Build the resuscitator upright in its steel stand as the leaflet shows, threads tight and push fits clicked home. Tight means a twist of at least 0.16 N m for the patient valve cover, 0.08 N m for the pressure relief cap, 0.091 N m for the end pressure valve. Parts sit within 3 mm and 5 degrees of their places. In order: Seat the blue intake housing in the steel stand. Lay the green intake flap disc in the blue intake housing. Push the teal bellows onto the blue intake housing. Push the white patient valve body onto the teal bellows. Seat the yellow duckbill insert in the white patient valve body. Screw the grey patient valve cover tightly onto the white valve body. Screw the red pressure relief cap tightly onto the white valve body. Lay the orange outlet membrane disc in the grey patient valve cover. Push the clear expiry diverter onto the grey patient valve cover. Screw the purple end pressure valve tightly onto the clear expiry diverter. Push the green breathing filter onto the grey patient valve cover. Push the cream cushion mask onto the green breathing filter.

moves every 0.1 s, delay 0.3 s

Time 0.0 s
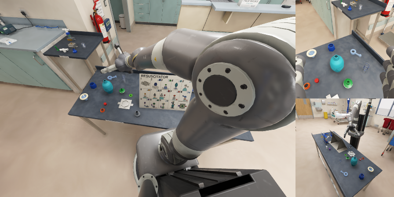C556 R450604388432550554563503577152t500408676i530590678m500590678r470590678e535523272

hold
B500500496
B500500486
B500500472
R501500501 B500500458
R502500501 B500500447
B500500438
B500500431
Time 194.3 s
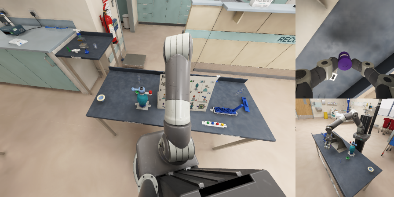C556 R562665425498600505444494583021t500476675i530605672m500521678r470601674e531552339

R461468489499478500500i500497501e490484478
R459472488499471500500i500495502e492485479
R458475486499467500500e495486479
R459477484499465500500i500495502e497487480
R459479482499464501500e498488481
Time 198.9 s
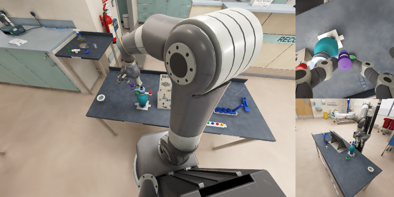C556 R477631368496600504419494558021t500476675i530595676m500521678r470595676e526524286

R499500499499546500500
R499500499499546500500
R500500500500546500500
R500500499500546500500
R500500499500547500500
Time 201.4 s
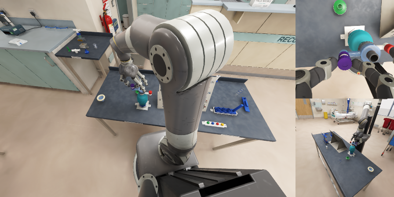C556 R476631367505600498598495480027t500474675i530595676m500524678r470595676e520526289

R501499500501452500500i500517491r500519489
R501500501501450500500t500499500i500517490r500518489
R501500500500450500500i500516489r500515489
R501500500500451500500i500513490r500512491
R501499500500452500500i500509493r500508493
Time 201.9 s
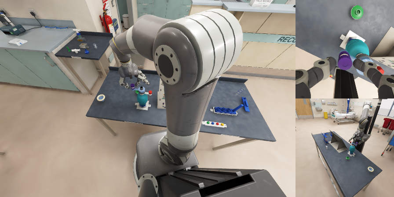C556 R477631367505600503585494553034t500471675i530611668m500528678r470612667e522525287

R500499500500452500500r500504496
R500500501500453500500i500504496r500501499
R501500500500454500500i500503497r500503497
R501500500500455500500r500503497
R500500501500456500500i500504496r500505496
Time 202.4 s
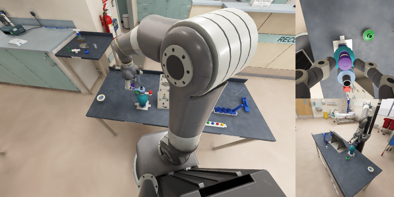C556 R477631367501600506517494598034t500470676i530622659m500528678r470620661e525525286

R500500501500457500500i500504496r500503497
R500500501500456500500
R501499501500456500500r500505496
R500500501500456500500r500503497
R500500501500456500500
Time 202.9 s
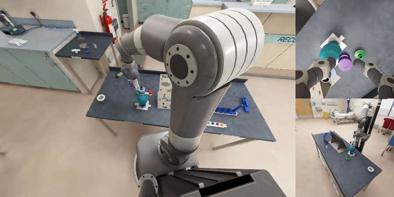C556 R477631368496600504430494571034t500470676i530622659m500528678r470620661e526524286

R500500500500456500500r500505496
R499500500500456500500r500505496
R499500500500456500500
R500500501500455500500
R500500500500454500500t500501500i500503498m500499500
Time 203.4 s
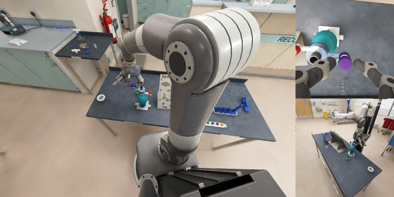C556 R477631368494600500400494494034t500470676i530622659m500528678r470622659e526525288

R499500500500459500500t500504500m500495500
R499500500500466500500
R500500500500478500500t500504500m500495500
Rt500504500m500496500
R500500500500499500500t500501500m500498499
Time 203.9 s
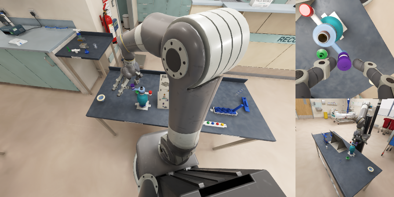C556 R476631368495600496434494425028t500473675i530624657m500524678r470624657e525525291

Rt500506498i500496504m500489496r500498502
R500500500500510500500t500511496i500493506m500481493r500494505
R500500500500522500500t500514495i500493506m500478492r500492507
R501500500500533500500i500492506m500480492r500492506
R501500500500541500500t500515495i500492506m500479492r500492506
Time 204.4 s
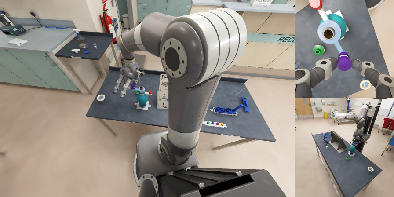C556 R476631368496600496435494424022t500475675i530622660m500520677r470622659e525525291

R501500500500545500500i500492506r500492506
R501500499500546500500i500492505r500492505
R501500499500545500500i500492505r500492505
R500500499500544500500i500493504r500495503
R500500500500544500500i500492504r500494503
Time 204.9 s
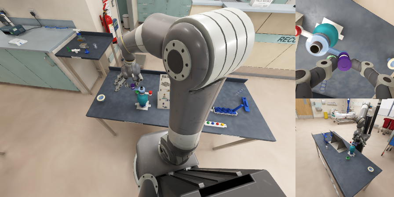C556 R477631368494600499402494481021t500476675i530611668m500520677r470611668e526525289

R501500500500544500500
R501500499500544500500i500494503r500495502
R501500499500544500500i500494502r500495502
R500500499500544500500r500495502
R500500499500545501500
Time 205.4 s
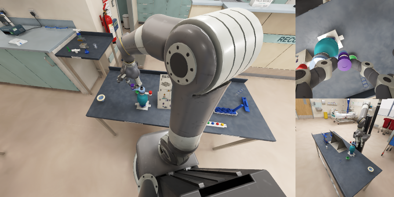C556 R477631368496600504427494568021t500476675i530599674m500520677r470600674e526524286

R500500500500546500500
R500500500499546500500
R499500500500545500500
R500500499500546500500
R499500498500547500500
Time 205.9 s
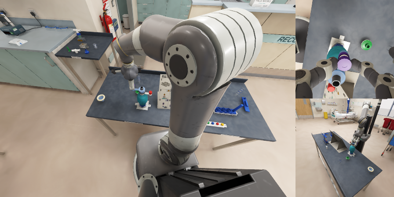C556 R477631368500600506496494600021t500476675i530594676m500520677r470596676e526524286

R499500500500548500500
R500500500500549500500
R499500500500550501500e492501502
R499500500500550501500
R499500500499545500500
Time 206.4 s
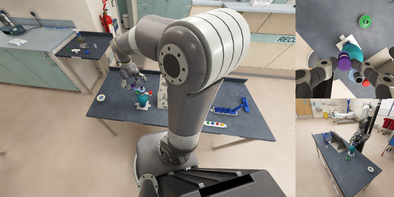C556 R477631367505600503582494557021t500476675i530594676m500520677r470596676e523525288

R500500500499538500500
R500500500500526500500
R500500500500512500500
hold
hold
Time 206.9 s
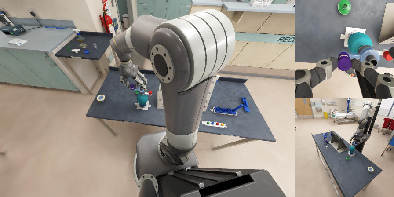C556 R477631367505600499599495484021t500476675i530594676m500520677r470596676e520526289

hold
R500500500500502500500t500508498m500488496
R500500500500504500500t500501500m500499500
R500500500500503500500t500499500m500501500
R500500499500499500500t500498500m500502500
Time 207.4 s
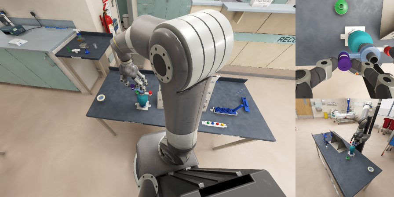C556 R477631367505600498598495480022t500476675i530594676m500520677r470596676e520526289

R500500499500487500500t500496500m500503500
R501500500501474500500m500503500
R501500500501462500500i500504498m500504500r500504498
R501499500500454500500i500516492r500514492
R501499500500451500500i500518490r500517491
